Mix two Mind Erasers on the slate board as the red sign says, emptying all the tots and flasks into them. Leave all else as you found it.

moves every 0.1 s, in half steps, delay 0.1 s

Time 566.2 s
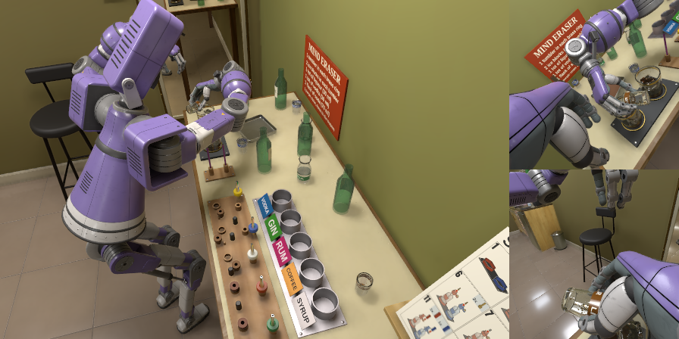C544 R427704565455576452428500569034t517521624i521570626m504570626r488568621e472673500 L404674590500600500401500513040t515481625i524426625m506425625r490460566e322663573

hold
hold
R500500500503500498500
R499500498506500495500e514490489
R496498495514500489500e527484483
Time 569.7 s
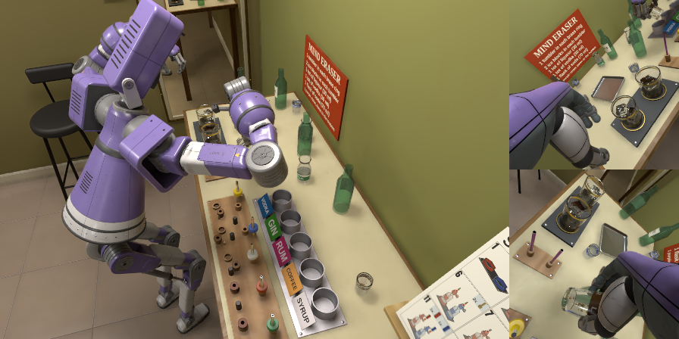C544 R484690486519593469490533594034t517521624i521570626m504570626r488568621e500649409 L404674590500600500401500513040t515481625i524426625m506425625r490460566e322663573

R508500494499502498500
R517500482499506496500
R534500465497510492500
R546500448496516488500
R559502436495522484500
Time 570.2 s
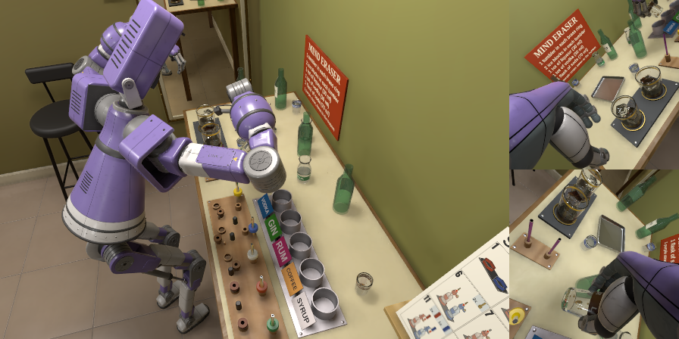C544 R489690481521592467496535594034t517521624i521570626m504570626r488568621e499650405 L404674590500600500401500513040t515481625i524426625m506425625r490460566e322663573

R571504425494524482500
R576504421491526482500
R574504422491526482500
R577506423493526480500
R576508424493526480500
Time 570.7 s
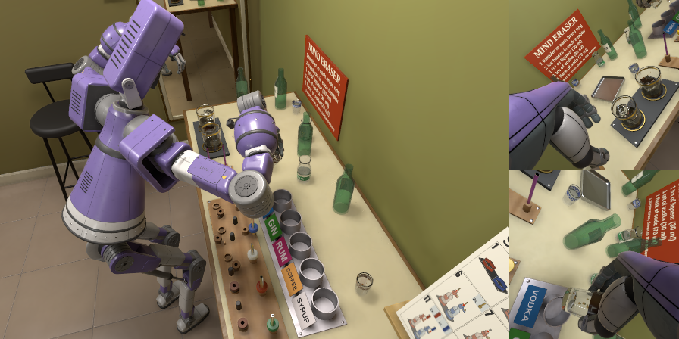C544 R508691461527586456523538589034t517521624i521570626m504570626r488568621e491656390 L404674590500600500401500513040t515481625i524426625m506425625r490460566e322663573

R576510421492528479500
R574510422493526480500
R576512421493526480500e469518468 Le499500498
R577514423492528479500e474516475
R577516426492526479500e476512481
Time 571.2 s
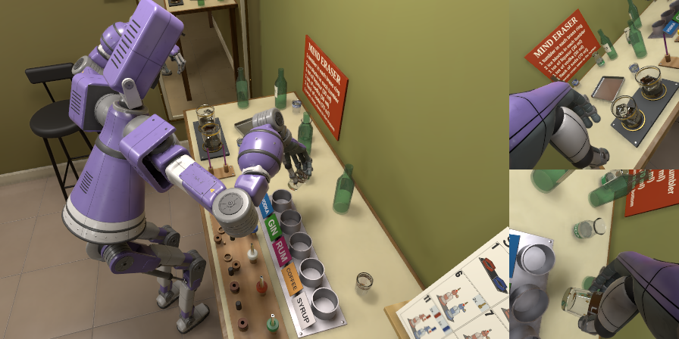C544 R528694440529578444550537578034t517521624i521570626m504570626r488568621e481660379 L404674590500600500401500513040t515481625i524426625m506425625r490460566e322663573

R576518424493526480500e480506483
R576518424494526482500e480506487
R576520424493524480500e487506492
R574522422493524480500
R574524422493524480500
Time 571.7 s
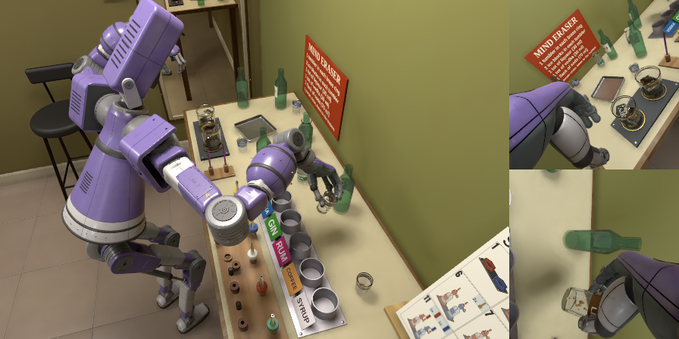C544 R547698418527569432573531561034t517521624i521570626m504570626r488568621e476662375 L404674590500600500401500513040t515481625i524426625m506425625r490460566e322663573

R574526425496524481500
R574528425494524482500
R574532422493524480500
R571534425493522480500
R569538421494522482500
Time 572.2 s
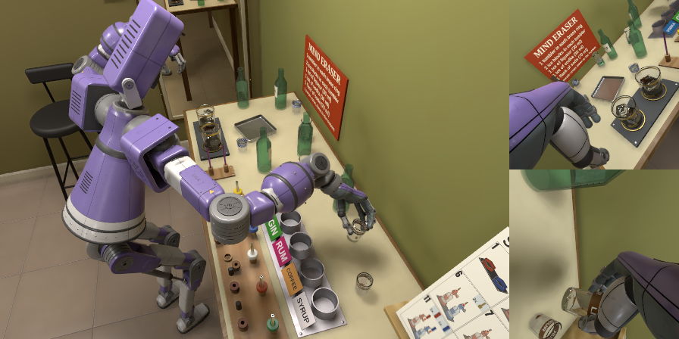C544 R566706397520560423589521540034t517521624i521570626m504570626r488568621e478661376 L404674590500600500401500513040t515481625i524426625m506425625r490460566e322663573

R566540424495520484500
R566544424495520484500
R564550425494520482500
R559556429494520482500
R553564431495520484500
